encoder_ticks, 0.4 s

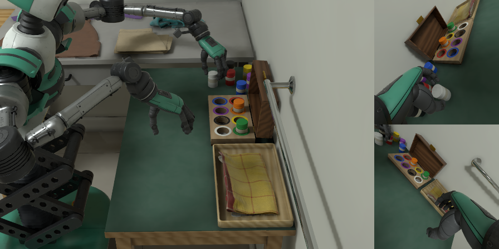R joints 106 80 -74 126 -101 71 -147, 506 -251 163, 0 0 -100, 97 25 0, 63, tips 15 8 124, 21 86 125, 4 86 125, -13 87 122, -27 89 109. L joints 90 57 -72 84 94 -55 -20, 650 243 51, 4 -4 -100, -74 67 -5, 49, tips 15 -15 124, 24 -79 125, 7 -79 126, -10 -40 66, -21 -39 59. Torso joints 132. Base. Camera 560 -1279 898, -1 82 -58, 100 -1 -2
3251,2957,1207,3478,901,2859,378,63,15,8,124,21,86,125,4,86,125,-13,87,122,-27,89,109,3068,2694,1224,3009,3114,1428,1818,49,15,-15,124,24,-79,125,7,-79,126,-10,-40,66,-21,-39,59,132,0,0,2048

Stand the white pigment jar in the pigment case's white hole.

3251,2957,1207,3479,901,2859,378,63,15,8,124,21,86,125,4,86,125,-13,87,122,-27,89,109,3068,2694,1224,3009,3114,1427,1818,34,15,-23,124,24,-70,125,7,-69,126,-10,-40,66,-21,-39,59,132,0,0,2048
